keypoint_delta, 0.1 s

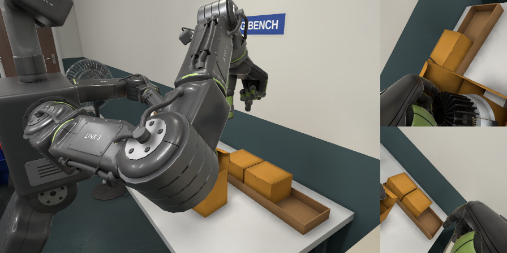R 112 183 581, 0 100 1, 68 0 73, 39, tips 15 9 124, 15 84 125, 6 44 74, -10 40 66, -22 39 60. L 30 449 804, -9 96 25, -95 -1 -30, 50, tips 16 -2 125, 15 -89 126, 6 -45 63, -10 -43 56, -22 -42 51. Base. Camera 613, -1 36 93, 100 3 0

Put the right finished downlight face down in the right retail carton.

R500500500502500503496500496t500500500i500500500m500500500r500500500l500500500 L494519502520500512493499492t502464496i503537495m500500500r500501500l501500500 B500500500
